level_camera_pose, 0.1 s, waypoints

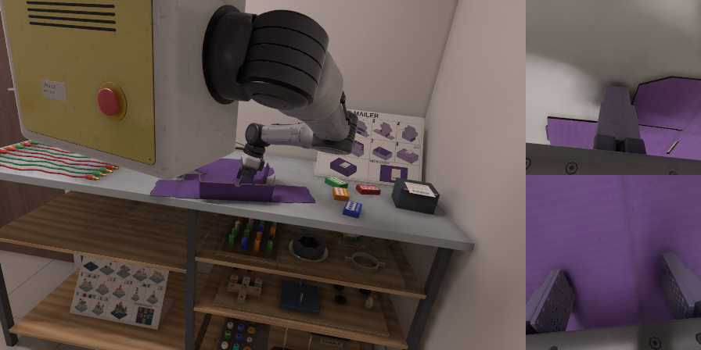R -31 397 999, -25 97 -3, -11 0 99, 86. L -257 398 1027, 0 100 0, 99 0 12, 0. Base. Camera 415, 3 34 94, 99 -10 0
R492599500475597497489500599086 L436600507500600500599500512000 B500500500

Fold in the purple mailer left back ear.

R492601500475597498490500600086 L437601507500600500599500511000 B500501500
